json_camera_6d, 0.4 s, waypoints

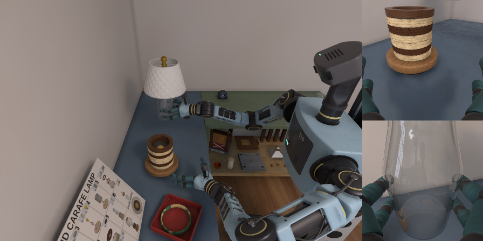R -79 -60 1121, -95 -3 32, 28 -55 79, 77, tips 18 -46 131, 19 47 131, -19 47 131, -19 -46 131. L 32 220 949, -61 -31 73, 79 -36 50, 112, tips 18 80 122, 19 -80 123, -19 -79 123, -19 80 123. Base. Camera 1559, -1 -82 -57
{"right": {"position": [-0.079, -0.060, 1.121], "rotation": [-0.150, -0.835, -0.530, 0.280, -0.550, 0.787], "gripper": 0.077, "thumb": [0.018, -0.046, 0.131], "index": [0.019, 0.047, 0.131], "middle": [-0.019, 0.047, 0.131], "ring": [-0.019, -0.046, 0.131]}, "left": {"position": [0.032, 0.220, 0.949], "rotation": [-0.104, -0.880, -0.463, 0.789, -0.357, 0.501], "gripper": 0.112, "thumb": [0.018, 0.080, 0.122], "index": [0.019, -0.080, 0.123], "middle": [-0.019, -0.079, 0.123], "ring": [-0.019, 0.080, 0.123]}, "base": [0.000, 0.000, 0.000]}

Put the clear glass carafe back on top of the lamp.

{"right": {"position": [-0.093, -0.010, 1.017], "rotation": [-0.150, -0.826, -0.543, 0.177, -0.562, 0.808], "gripper": 0.063, "thumb": [0.019, -0.019, 0.128], "index": [0.019, 0.003, 0.122], "middle": [-0.019, 0.004, 0.122], "ring": [-0.019, -0.005, 0.123]}, "left": {"position": [0.032, 0.220, 0.948], "rotation": [-0.106, -0.879, -0.465, 0.790, -0.359, 0.498], "gripper": 0.112, "thumb": [0.019, 0.080, 0.122], "index": [0.019, -0.080, 0.123], "middle": [-0.019, -0.079, 0.123], "ring": [-0.019, 0.080, 0.123]}, "base": [0.000, 0.000, -0.001]}
